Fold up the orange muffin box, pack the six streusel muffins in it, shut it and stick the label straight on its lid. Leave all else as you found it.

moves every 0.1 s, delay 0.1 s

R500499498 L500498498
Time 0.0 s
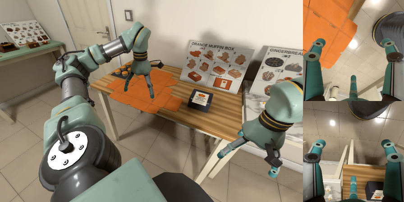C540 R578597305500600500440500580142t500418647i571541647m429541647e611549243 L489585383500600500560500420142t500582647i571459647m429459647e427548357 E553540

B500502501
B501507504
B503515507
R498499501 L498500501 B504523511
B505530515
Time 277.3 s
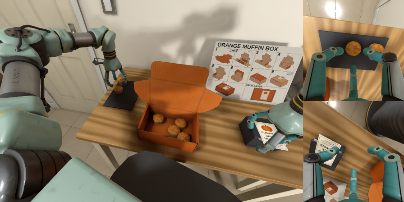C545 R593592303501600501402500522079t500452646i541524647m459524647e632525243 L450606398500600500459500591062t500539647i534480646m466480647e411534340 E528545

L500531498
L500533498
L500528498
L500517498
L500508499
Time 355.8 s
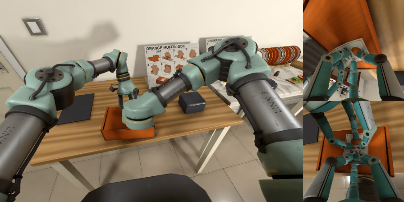C540 R478600348476574563583549473001t500491646i508502645m494506647e553528331 L477603362520592466492537593022t500518646i517490646m483490646e437542318 E492540

Rt500497500i502502500m497501500
Rt500496500i504503500m496502500 Lt500514505
Rt500492500i507505500m490504500
Rt500493500i507505501m489505500
Rt500495500i505505501m489504499 Lt500514504
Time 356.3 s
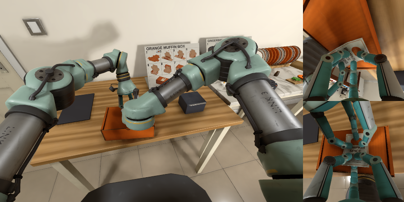C540 R478600348476574563583549473014t500484646i513505645m488509647e553528331 L477603362520592466492537593022t500518646i517490646m483490646e437542318 E492540

Ri503503501m491502499
Rm493500500 Lt500515504
R500498494t500499500m494499500 Lt500516505
R500498490
R500498483m496498500 Lt500516505
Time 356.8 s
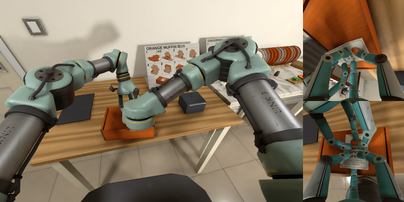C540 R479601349476574563583549473025t500481646i517509646m481512646e553528331 L477603362520592465492537593022t500518646i517490646m483490646e437541318 E492540

R501497476m497498500
R506493476m502498500
R514489482m504499500
R525483492498505501500
R539479502496512503500m503500500e537485494
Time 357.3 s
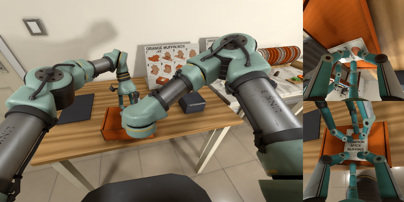C540 R480599342476574563583550473025t500480646i517509646m480510646e552526331 L478603362520592466492537593023t500520646i517490646m483490646e437542318 E492540

R550476510493520505500
R558476516490527507500 Lt500514504
R563476520489532509500 L499505498503501502500
R565476521488534510500 L500505496509501506500
R565476522488534509500 L500505494515502509500
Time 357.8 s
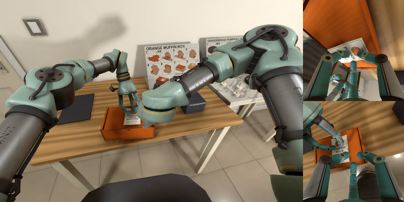C540 R501590346488579560566551445023t500480646i517509646m483510646e574521326 L477603362519592467492535593023t500519646i517490646m483490646e436541318 E492540

R563477521488533509500 L501505493519502510500
R557479519489530508500 L501505493521502511500t500513504
R548482517491526507500 L501506493521502511500
R535486512493520505500 L501506494520501510500t500512504
R521491507 L501506495518501509500t500511504
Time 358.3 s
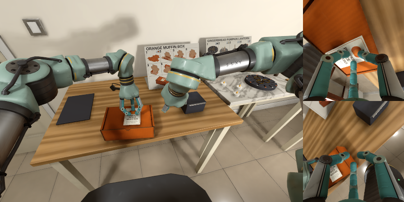C540 R524582353501587550532547418023t500480646i517509646m483510646e593521319 L478604361505599491491510599024t500521646i517490646m483490646e426534315 E492540

L500506496514500506500
L500506497509500504500t500509503
L499507498
Lt500505502
Lt500504502m499499501
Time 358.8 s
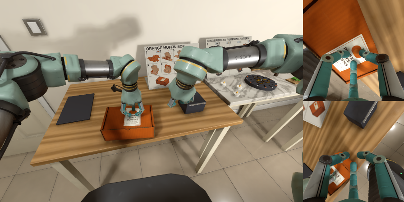C540 R528581355503588547524545414023t500480646i517509646m483510646e595521318 L478604360498600506491494599026t500525648i517490646m483491646e425531314 E492540

Lt500503502i501499501
Lt500502501
Lt500501501
Lm498499501
Lt500500501
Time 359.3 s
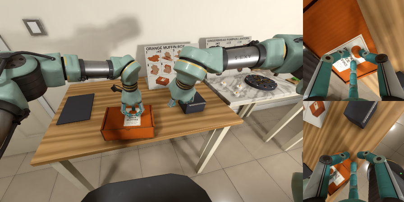C540 R528581355503588547525545414023t500480646i517509646m483510646e595521318 L478604360498600507491493599026t500523648i517489647m483489646e425531314 E492540

Lt500499500
Lm498500501
Lt500499499i502501500
R499499500
Lt500498499m497500501
Lt500497499m497500502
Li501501501
Lt500497499
Lm496500502
Lt500499500m496499502
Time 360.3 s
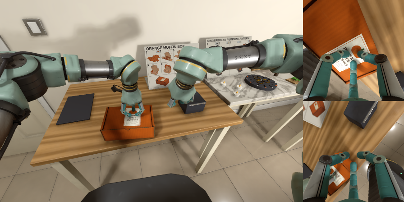C540 R528581355503588547525545414023t500480646i517509646m483510646e595521318 L478604360498600506491494599022t500519646i517491646m484491646e425531314 E492540

L498505500t500503500i504499501m493498502
L497501500500500500500i504498501m493497502
L496497500499501499500i505498502m492497503
L496490499m492497503
L498485498i505498502m492497503
R499498498 L499483493500500499500i501499500m496498501
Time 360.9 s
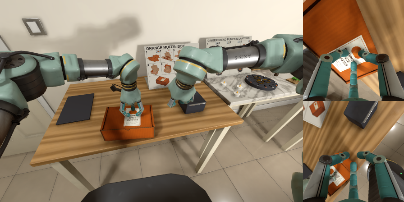C540 R528581355503588547525545414023t500480646i517509646m483510646e595521318 L478603360499600505492495600033t500522646i522489648m477488648e424530313 E492540

L500484486i498500499m502500499
L501490478m505501498
L501498473
L501506476m503501499
L500511482
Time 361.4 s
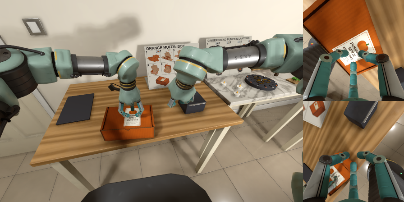C540 R528581354503588547525545414023t500480646i517509646m483510646e595521318 L478600353499600505492495600030t500522646i520488647m480488647e421527312 E492540

L500513489
L500513494
L500510497
L500508498
L500505499
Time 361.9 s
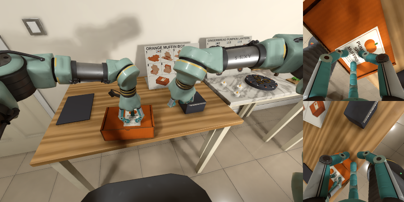C540 R528581354503588547525545414023t500480646i517509646m483510646e595521318 L478605350499600505492495600029t500522646i520489647m480489647e420530312 E492540

L500505499
L499505499
hold
L499505499
Li499499500
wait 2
L499501499t500509500i507494501m491495501
L499496499i508494501m490494501
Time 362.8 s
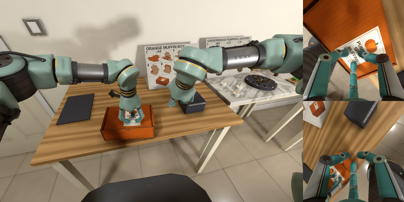C540 R528581355503588547525545414023t500480646i517509646m483510646e595521318 L478605351500600505492495600029t500522646i520489646m481489646e420530313 E492540

L499491499t500508500i509493501m488493501
L500486498i508494501m490494501
L500483498i503499500m497498500
L500484498i499501500m502501500
L499488499t500499500i498502500m504502500
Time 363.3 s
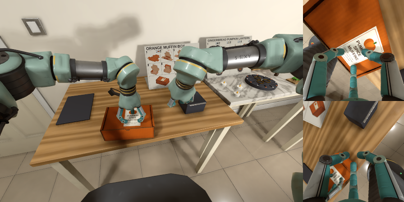C540 R528581354503588547525545414023t500480646i517509646m483510646e595521318 L478601350499600505492495600052t500532646i529482647m469482647e420528311 E492540

Li498502500
Lm502501500
hold
hold
hold
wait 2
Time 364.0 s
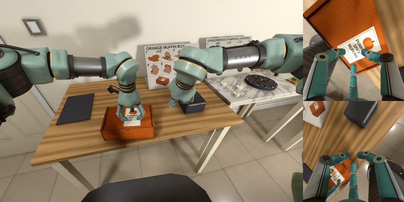C540 R528581354503588547525545414023t500480646i517509646m483510646e595521318 L478599350499600505492495600046t500531646i527484647m473484647e420527311 E492540

L499499499
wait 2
Rt500491500i508505500m492505500 L498486499t500507500i506497500m494497500
Rt500483500i516510500m485509500 L493473498500499499500
Rt500484500 L477463496499496497500i505497500
L457464494498492494500
L439470492498489491500
L428476491498487489500
